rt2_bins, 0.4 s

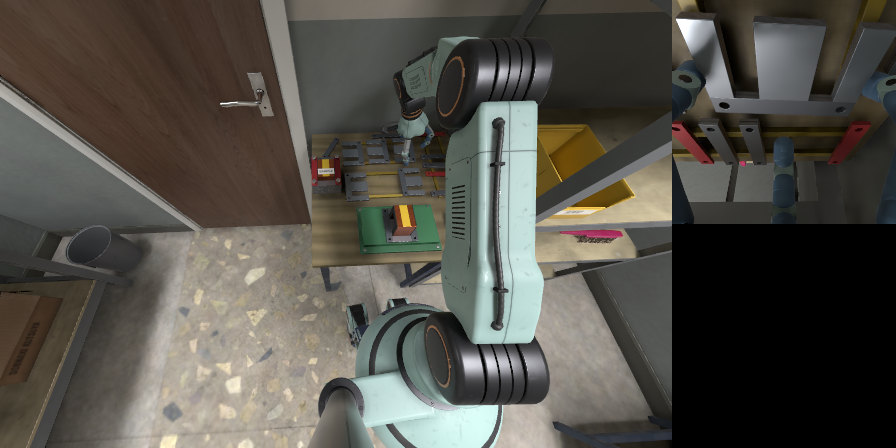R 583 -151 877, -2 -32 -95, 82 -55 16, 95, tips 0 -68 146, 53 40 146, -28 16 144. Base. Camera 34 202 1492, 42 -6 -91, -13 -99 0

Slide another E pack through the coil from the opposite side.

0 107 129 150 130 128 128 112 128 128 128 129 126 128 128 129 128 128 128 128
